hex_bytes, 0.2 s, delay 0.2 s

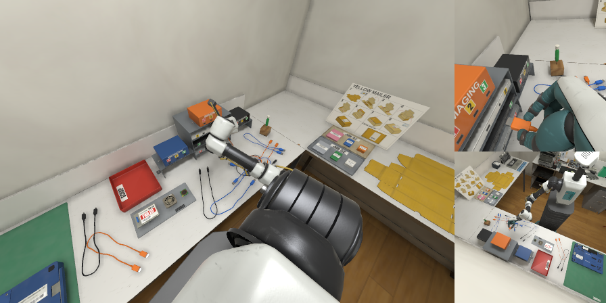R -27 488 602, -43 74 52, 79 4 61, 5, tips 15 32 125, 16 58 125, 6 45 63, -10 43 56, -22 42 51. Base. Head -50 48. Camera 748, 0 75 67, 100 0 0

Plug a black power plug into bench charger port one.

800800800800800800FFF800800800800800800800800800800800800800800800800800800800800
